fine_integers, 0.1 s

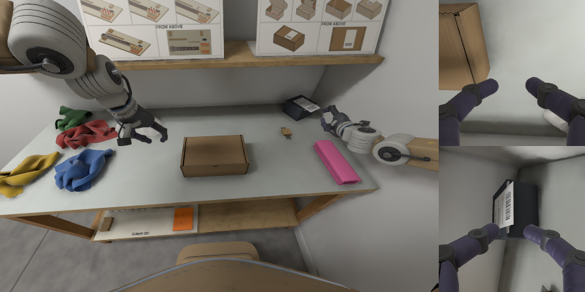R 607 -498 908, 93 -16 -33, -35 -13 -93, 24, tips 0 -21 146, 0 20 146. L 446 189 962, 24 -9 -97, 1 100 -9, 28, tips 0 22 146, 0 -22 147. Base. Head -3 49. Camera 105 -6 1311, 66 -3 -75, -5 -100 0
60726,-49752,90772,-15232,14950,-12519,2399,0,-2067,14615,0,1991,14648,44568,18890,96215,-61,28966,-1288,2772,0,2244,14566,0,-2188,14693,0,0,0,-508,8516

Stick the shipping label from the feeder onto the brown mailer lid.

62159,-49963,90131,-15286,14895,-12523,2418,0,-2098,14600,0,1984,14620,44571,18894,96218,-63,28966,-1284,2740,0,2268,14572,0,-2176,14699,5,3,0,-514,8517
